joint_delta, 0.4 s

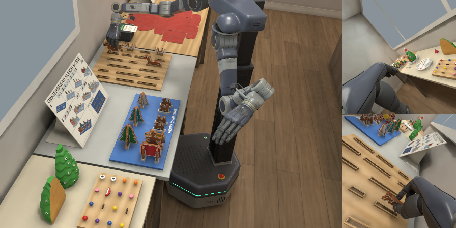R joints 57 61 -64 41 89 -84 -92, 524 -420 909, -1 0 -100, 38 92 0, 0, tips 15 37 124, 16 55 125, 7 44 68, -9 41 61, -21 40 55. L joints 91 44 3 92 50 -89 -37, 238 693 1171, 39 28 -88, -73 -49 -48, 96, tips 15 12 123, 21 -106 124, 4 -106 125, -13 -107 122, -28 -104 102. Torso joints 675. Base. Camera 702 1591 2128, -20 -72 -66, -97 22 6

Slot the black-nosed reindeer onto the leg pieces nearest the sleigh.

R501499500501500500499500t501505499i501495499m500500500r500500500l500500500 L501500501501501499500500 B434555500
